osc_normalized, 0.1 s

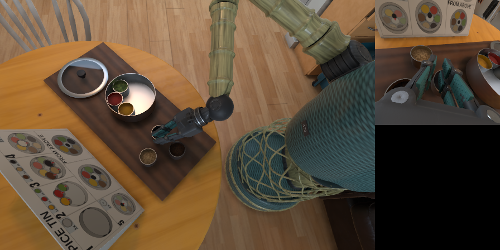R 738 51 844, 78 26 -56, 31 -95 0, 16. Base. Camera 716 297 1551, -9 -38 -92, -99 -1 10

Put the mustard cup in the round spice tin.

[-0.002, 0.000, -0.002, 0.000, 0.000, 0.000, 0.71, 0.000, 0.000, 0.000]
